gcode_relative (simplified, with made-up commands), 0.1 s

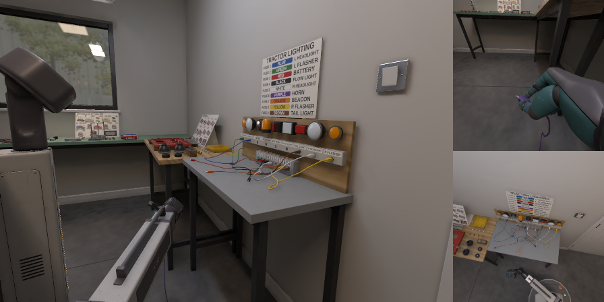R 319 585 521, -50 36 -79, 47 88 10, 0, tips 19 39 122, 16 60 122, 7 33 70, -8 28 64, -17 31 56. Base. Camera 29 -493 1074, 56 81 -17, 82 -57 2

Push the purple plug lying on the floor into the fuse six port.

G91 G1 X-0.5 Y2.2 Z23.2 A0.1 B-0.1 C-1.9 S0.0
M100 (thumb) 1.0 7.5 -4.3
M100 (index) 1.9 -8.6 -4.9
